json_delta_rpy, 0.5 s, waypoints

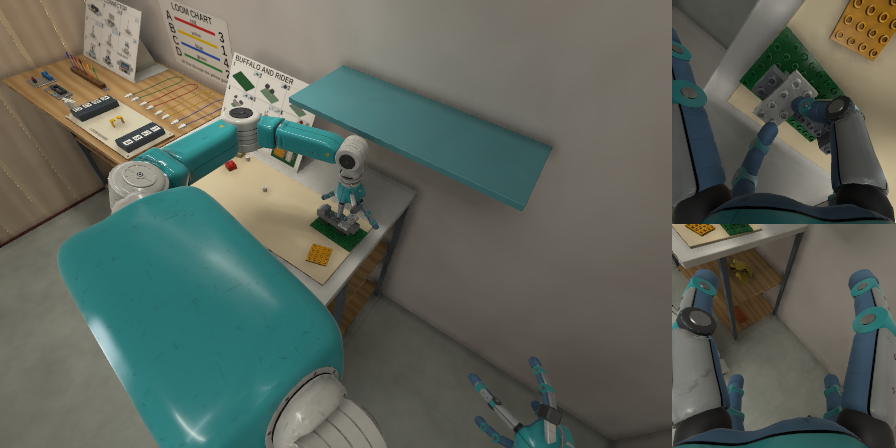R 302 -428 229, 57 65 -50, 50 -76 -42, 126, tips 0 -73 123, 72 0 123, 0 72 123, -72 0 123. L 489 102 107, 2 -7 -100, -99 -11 -1, 22, tips 0 18 123, 94 0 111, 0 -17 123, -95 0 110. Base. Camera -31 -290 827, 49 41 -76, 70 -71 7

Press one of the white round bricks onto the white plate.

{"right": {"position": {"x": -0.1, "y": 0.2, "z": -0.1}}, "left": {"position": {"x": -39.9, "y": 187.4, "z": -7.1}, "rotation": {"roll": -7.3, "pitch": -22.3, "yaw": 26.1}, "grip": 0.18, "thumb": {"thumb_x": 0.0, "thumb_y": -0.1, "thumb_z": 0.2}, "index": {"index_x": 1.1, "index_y": 0.0, "index_z": -1.2}, "middle": {"middle_x": 0.0, "middle_y": 0.2, "middle_z": 0.2}, "ring": {"ring_x": -1.9, "ring_y": 0.0, "ring_z": -1.9}}}
